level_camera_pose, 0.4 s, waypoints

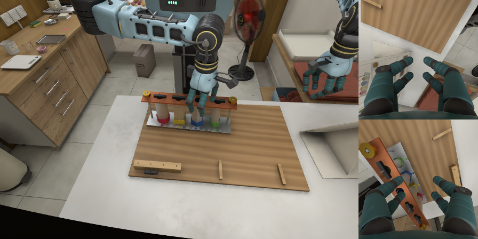R 57 407 410, -1 100 1, -51 0 -86, 57, tips 19 -37 131, 19 37 131, -19 36 131, -19 -36 131. L 430 407 454, 0 100 0, -27 0 96, 19, tips 19 18 131, 19 -18 131, -19 -18 131, -19 18 131. Base. Camera 608, -3 76 65, 100 4 0
R514602353499600501449500414057t500500500i500500500m500500500r500500500 L608602364500600500473500596019t500500500i500500500m500500500r500500500 B500500500

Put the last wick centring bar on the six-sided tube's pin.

R495606334500600502414500448058 Li500499500
